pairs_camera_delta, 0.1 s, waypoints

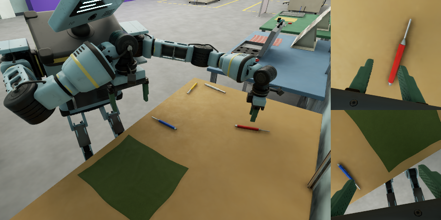R -124 -27 726, 1 81 58, -84 32 -44, 110. L 409 27 952, 1 81 59, -27 57 -78, 44. Base. Camera 1438, -1 -81 -58

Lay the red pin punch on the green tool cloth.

R: position x=+0 y=+0 z=+0 | L: position x=-8 y=+34 z=-8 rotation rx=+0.0 ry=-0.7 rz=-0.6 grip=-8 | base forward=+0 left=+0 turn_left=+0.0
